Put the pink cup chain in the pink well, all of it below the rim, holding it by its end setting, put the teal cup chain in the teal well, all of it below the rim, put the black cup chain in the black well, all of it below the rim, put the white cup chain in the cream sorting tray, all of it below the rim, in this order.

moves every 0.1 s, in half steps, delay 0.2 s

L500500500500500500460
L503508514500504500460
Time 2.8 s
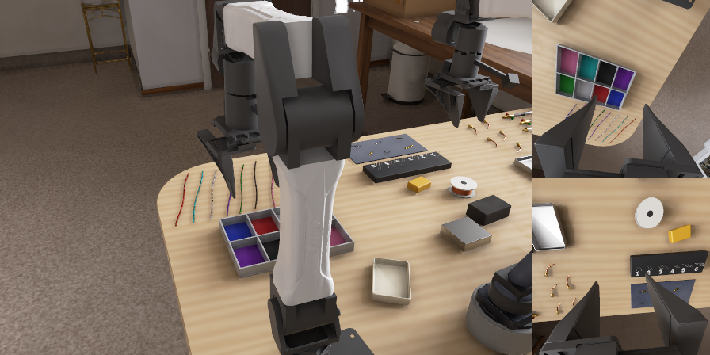C531 R612613494501600497409500458075 L495601409501600499409501458075

L507520535500508500460
L511538568500514500470
L517554599503522500500
L521566617503526500500
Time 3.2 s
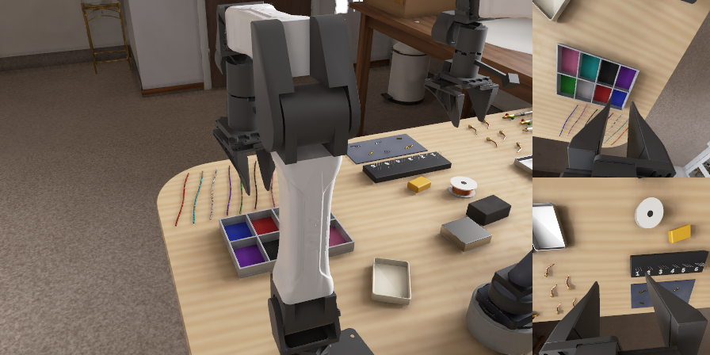C531 R612613494501600498409500458075 L496603412501600498408501461020

L525572622503526500500
L524576615503526500500
L521576603501524499500
L517572585501522499500
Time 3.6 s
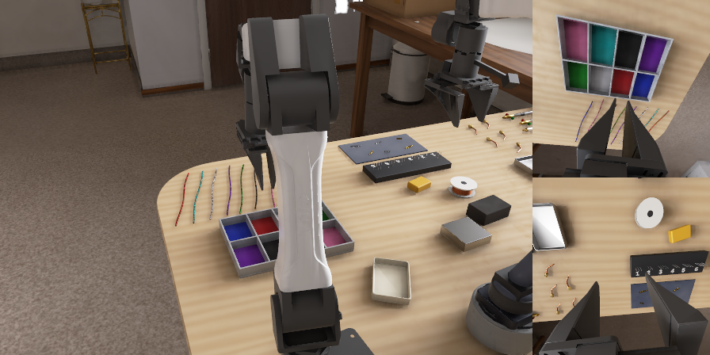C531 R612613494501600498409500458075 L499616434501600499403501476017

L513566564501518499500
L510552538501514499500
L504538521
L503522511500506500500
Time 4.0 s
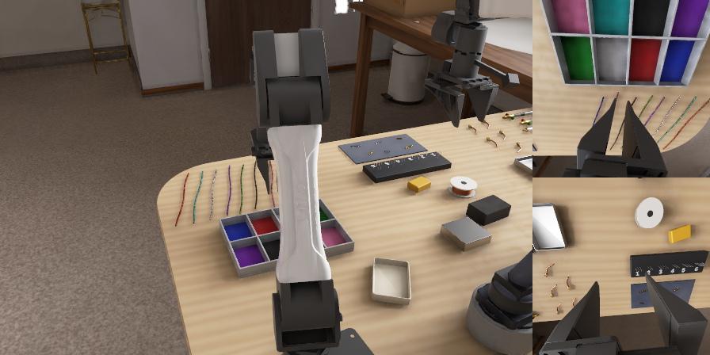C531 R612613494501600498409500458075 L501629448501600500401501489017

hold
L503512503
hold
hold
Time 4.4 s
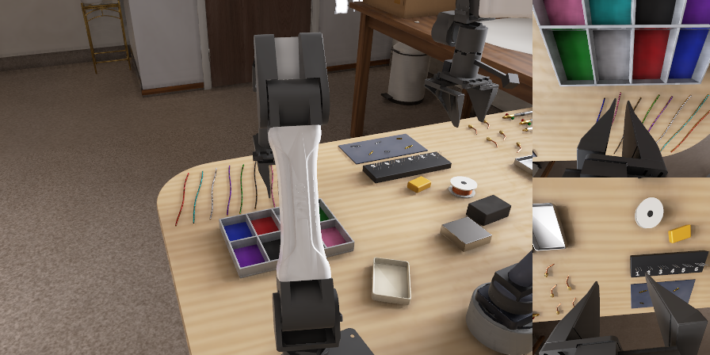C531 R612613494501600498409500458075 L502632450501600500400501492017

L503512503
L504522501
L503532500
L503540497
L503540494
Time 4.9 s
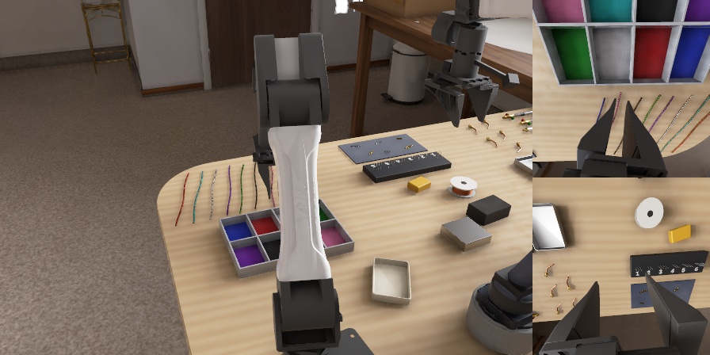C531 R612613494501600498409500458075 L502633451501600501400501492017

L503536494
L504532496
L503528497
L503524497
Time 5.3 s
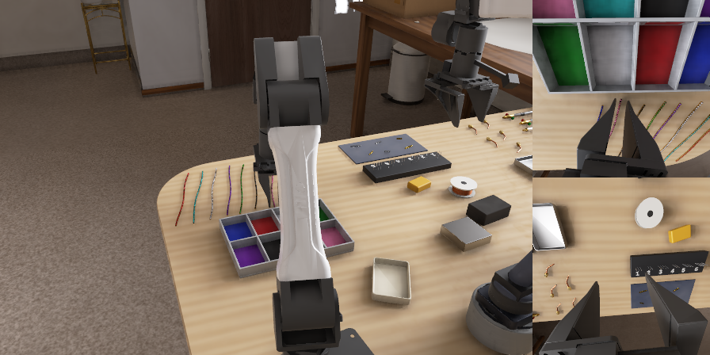C531 R612613494501600498409500458075 L502638450501600501400501492017

hold
hold
L501526496499502499489
hold
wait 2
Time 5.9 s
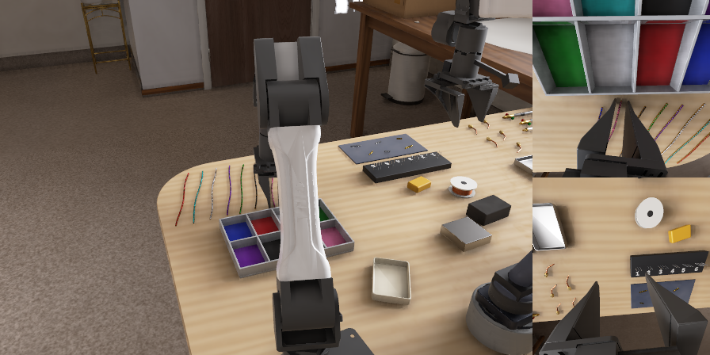C531 R612613494501600498409500458075 L502639450503600502400503492007

L494526494494500503497
hold
L496526493494502503506
hold
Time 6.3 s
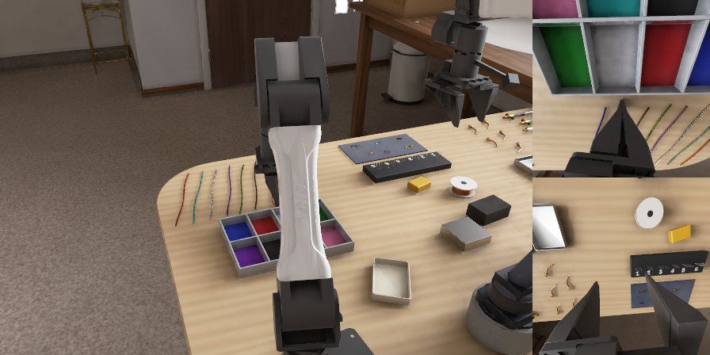C531 R612613494501600498409500458075 L502639451503600502400503492000

hold
L494526492494500503500
L496524493
L497516497497500503500
L493500504500500503500
L494468517506500503500
L497430531513500504500
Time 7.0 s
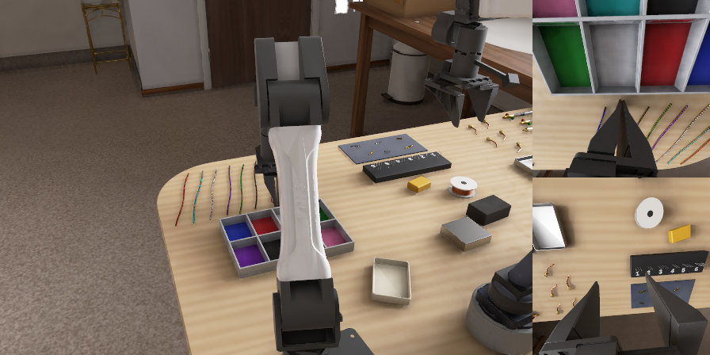C531 R612613494501600498409500458075 L503639451503600503400503492002

L497396542521498504500
L500372542525500503500
L501358538528500503500
L501358530528500503500
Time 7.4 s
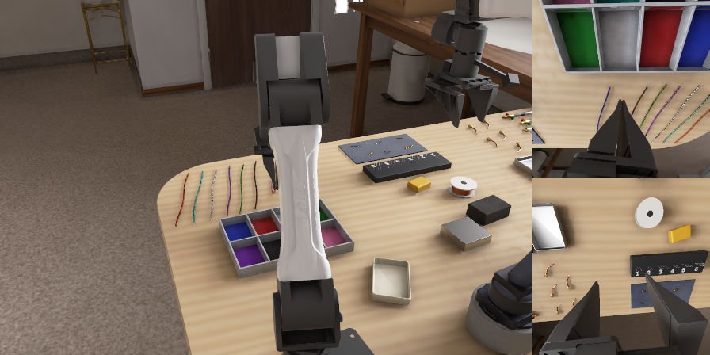C531 R612613494501600498409500458075 L502627456502600509400503492002

L503362517528500503500
L506370500528500503500
L514386472523500500500
L521402445516500499500
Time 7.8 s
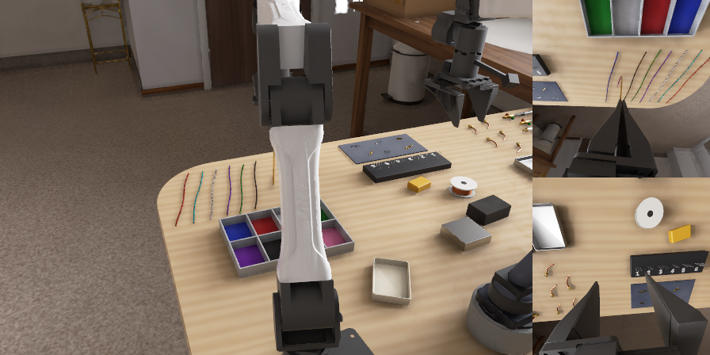C531 R612613494501600498409500458075 L502602462500596527400502493002

L525430429510500499500
L531458421506500497500
L542482421501500496500
L551494424500500494500
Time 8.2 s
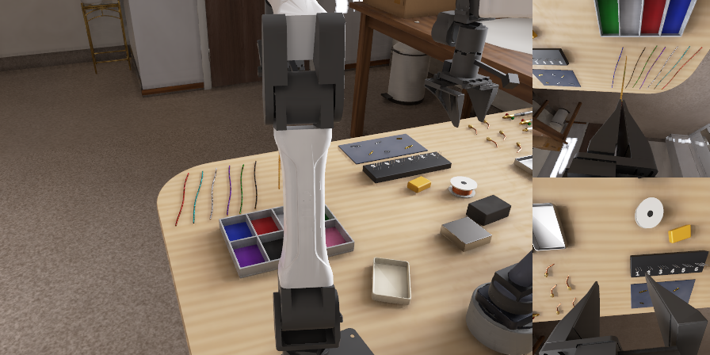C531 R612613494501600498409500458075 L506586452501593537400503493002

L558498419500500492500
L558496417500500492500
L557494421500502492500
L551496429500502492500
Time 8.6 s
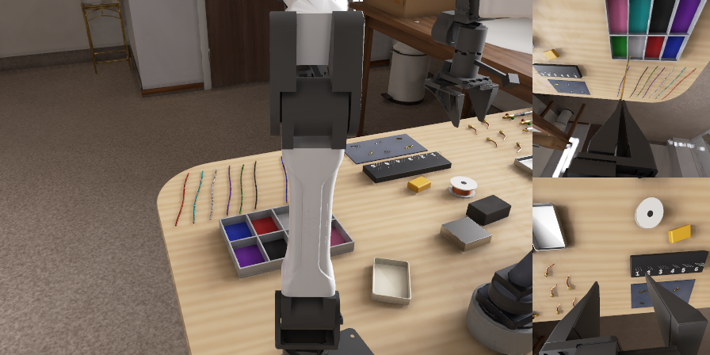C531 R612613494501600498409500458075 L516585436505593536401508493002

L542498441499502493500
L534500452
L525502466499500496500
L514502475
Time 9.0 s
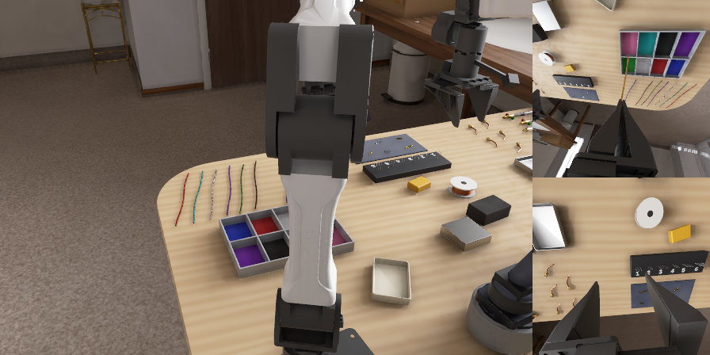C531 R612613494501600498409500458075 L525584424509593536401512495002

L506502486
hold
L503500494499500499500
hold
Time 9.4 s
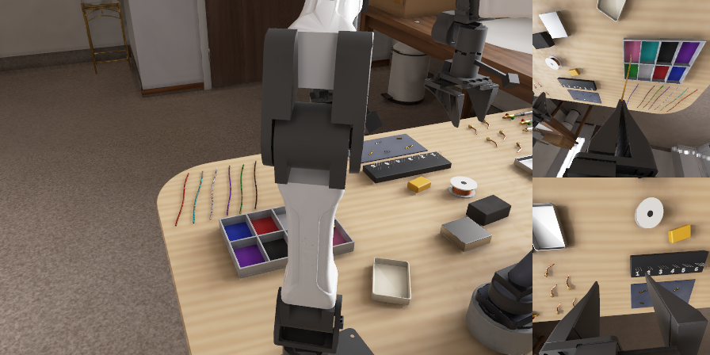C531 R612613494501600498409500458075 L527585421511593536401513494002

hold
hold
hold
L504512496496500499500
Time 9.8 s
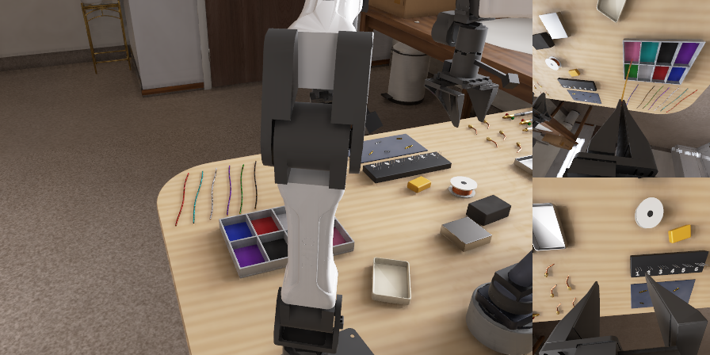C531 R612613494501600498409500458075 L527585421511593535401514494002

L504524493492500500500
L510542490484502501500
L516556490480502500500
L513566484476502501500
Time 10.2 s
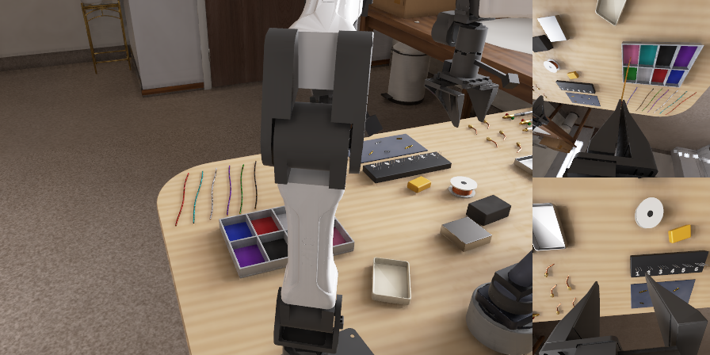C531 R612613494501600498409500458075 L527587420510594532401513494002

L503568480476502501500
L493566487477500503500
L489568503477500503500
L494568523477500503500
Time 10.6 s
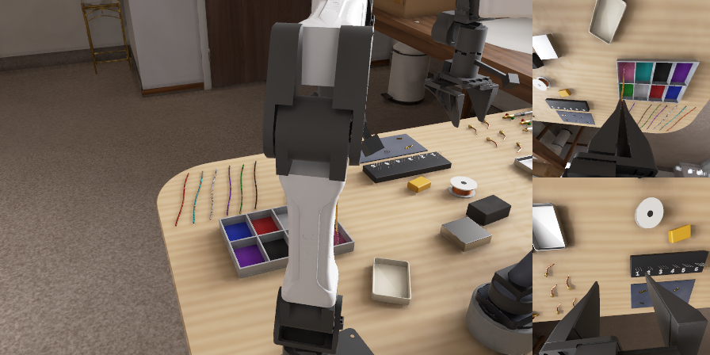C531 R612613494501600498409500458075 L528599417509598518401511494002

L503568537477502503500
L503566537479502501500
L496562533480502500500
L487560516482500501500
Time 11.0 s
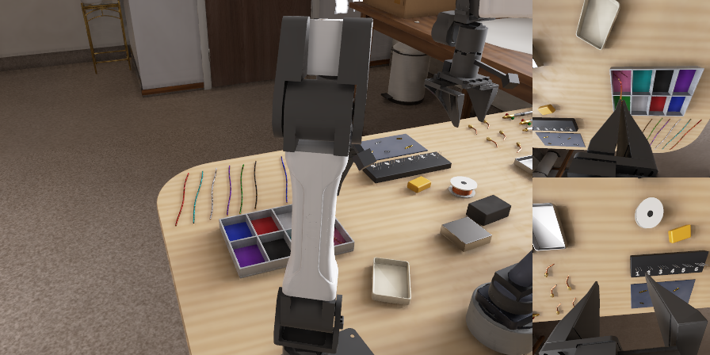C531 R612613494501600498409500458075 L528612421506600502400506493002

L486562500480500503500
L497564486479500501500
L511570475476502501500
L513564473477500503500
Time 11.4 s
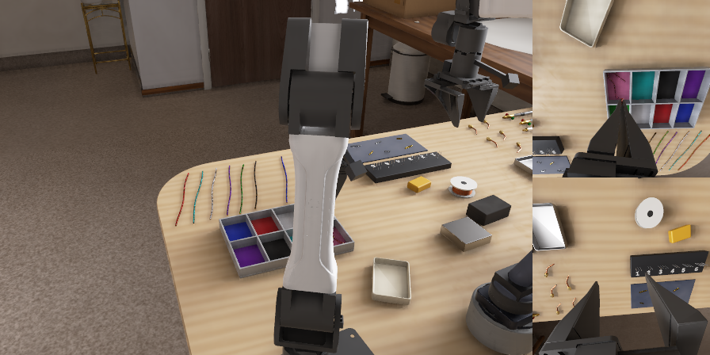C531 R612613494501600498409500458075 L526623423505599490400504492002

L516554476482500501500
L511540483486500500500
L508528489
L504518493494500500500
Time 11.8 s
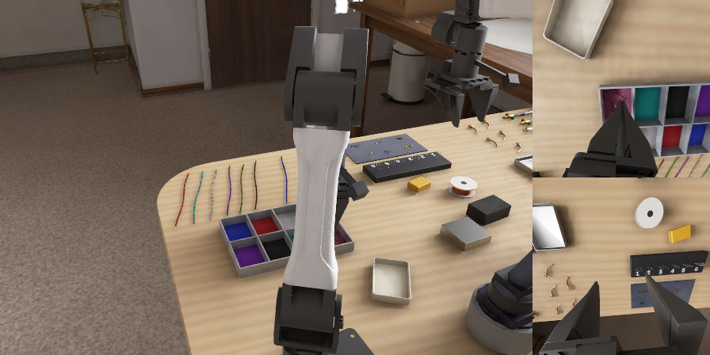C531 R612613494501600498409500458075 L528634418504597477400502492002

hold
hold
hold
L504506496497500500507
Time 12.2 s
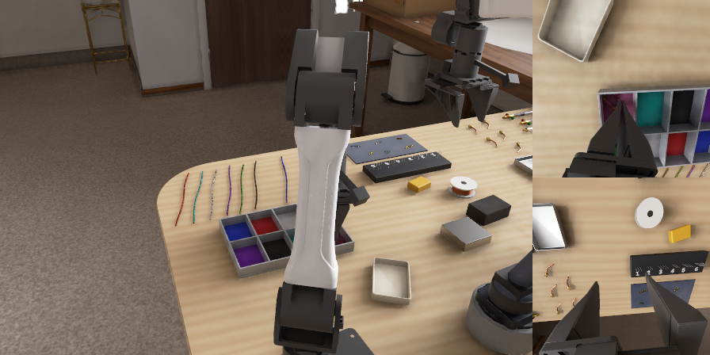C531 R612613494501600498409500458075 L528636418503597475400501492002

hold
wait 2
L503502497
L501484496
L499464499497500500509
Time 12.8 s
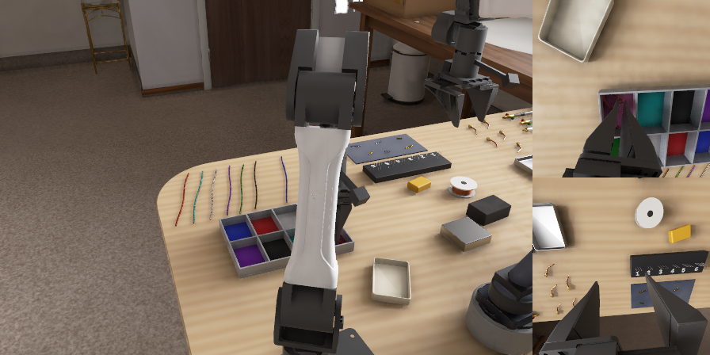C531 R612613494501600498409500458075 L528636418503597475400501492009

L484454507501500499500
L465452518510500499500
L429456531514500500500
L401464540516500501500
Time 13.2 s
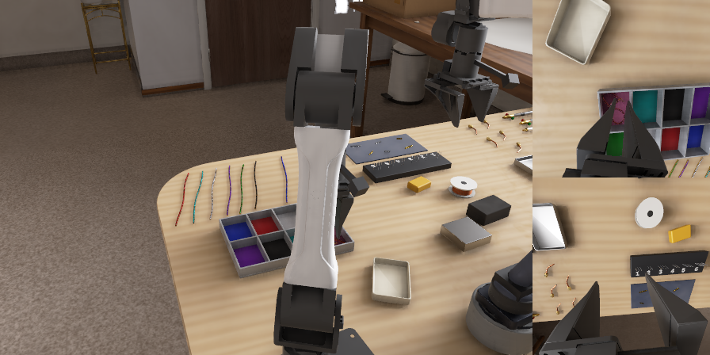C531 R612613494501600498409500458075 L526631418503596473400501492018

L385474544516500501500
L381480542516500501500
L380492541516500501500
L378506540513500501500
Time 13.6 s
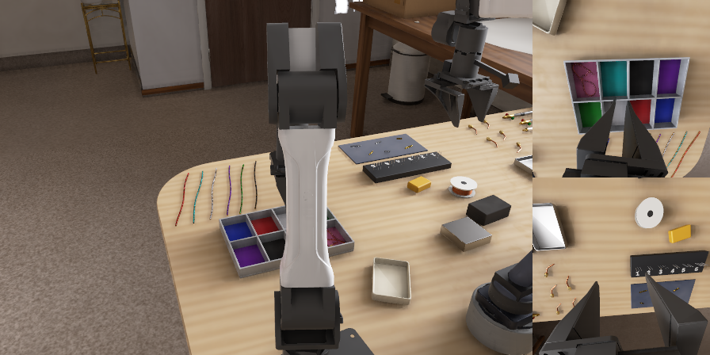C531 R612613494501600498409500458075 L507625425503598483400502492018

L373516542513500501500
L374520547513500501500
L380520544511500503500
L391524538511500503500
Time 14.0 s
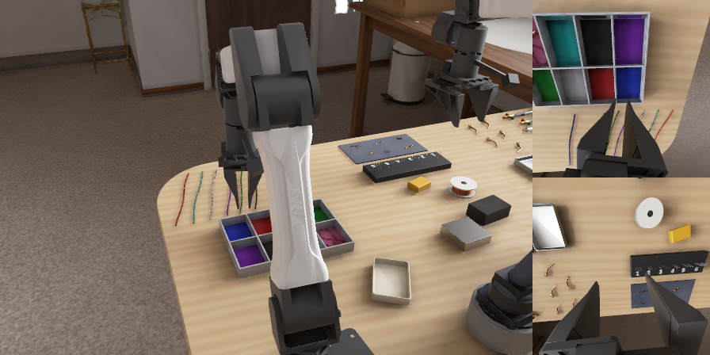C531 R612613494501600498409500458075 L484626433503600493400502492018

L411530530510500501500
L435536520508500500500
L459534513506500500500
L479526510
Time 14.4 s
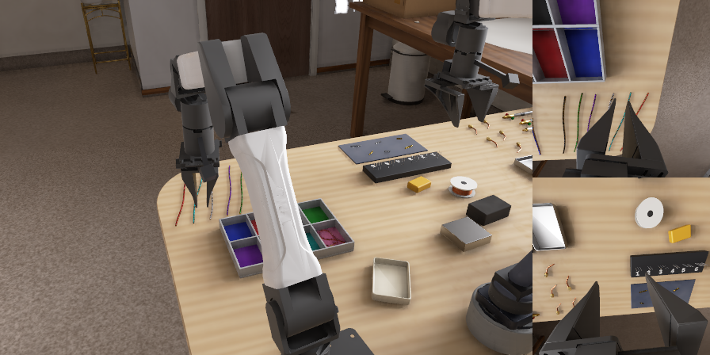C531 R612613494501600498409500458075 L465630439501600500400501492018

L492518506
hold
hold
L499508501
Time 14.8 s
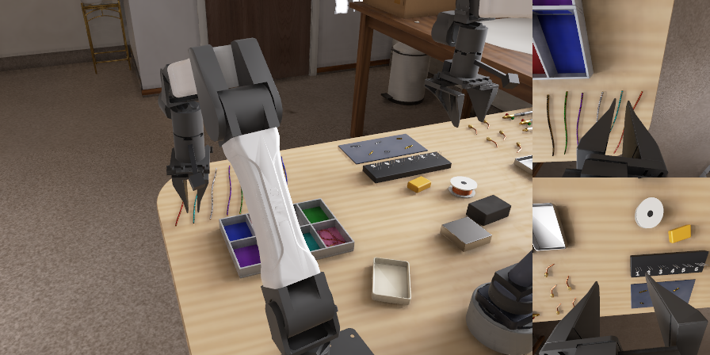C531 R612613494501600498409500458075 L461634440500600502400501492018

hold
L500510500
L500516497
L499524493
L500530486
L499528484
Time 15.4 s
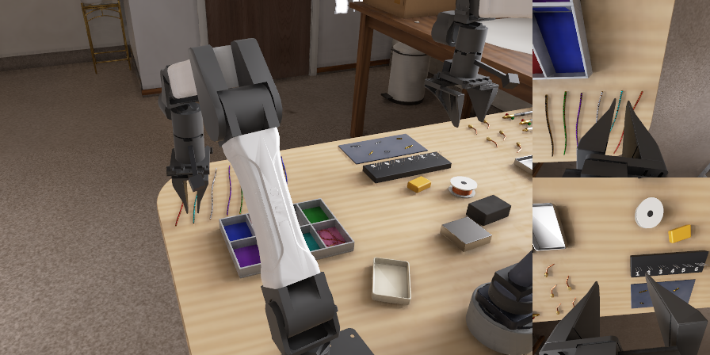C531 R612613494501600498409500458075 L461635440500600502400500492018

L499522487501500499500
L500516494
L501516496
L501520496500500500488
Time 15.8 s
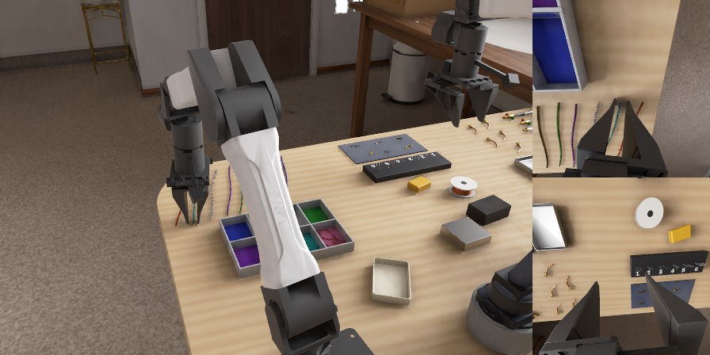C531 R612613494501600498409500458075 L461639438501600502400501492018

L500522494
L492524494
hold
L492522494499500501500
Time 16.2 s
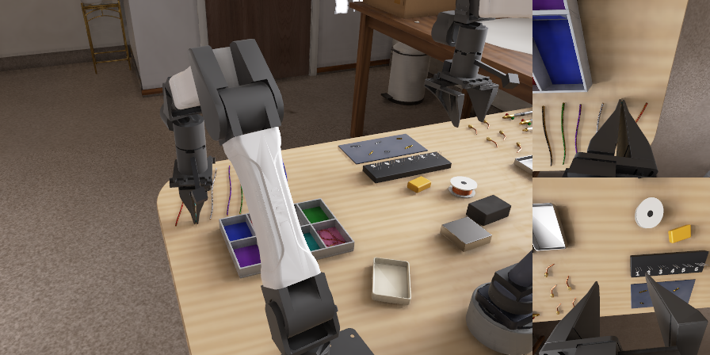C531 R612613494501600498409500458075 L462639438502600503400502492002

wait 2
L489512500500500503500
L490494507503500503500
L492462523508500506500
L492424537514500508500
L490388547520500511500
L496364549524500513500
L500356542525500514500
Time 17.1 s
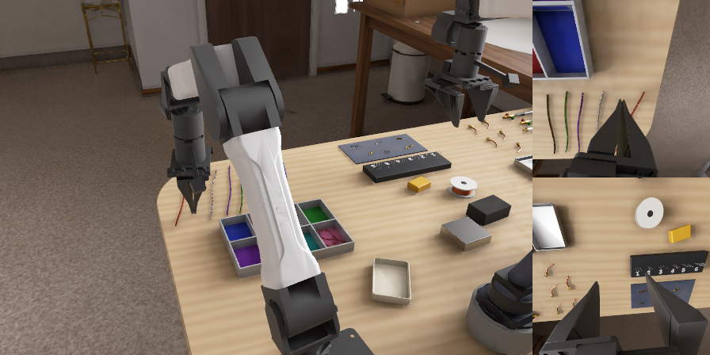C531 R612613494501600498409500458075 L462632442500600507400500492002

L503360531524500513500
L504364516521500510500
L504368501521498510500
L514382475518498510500
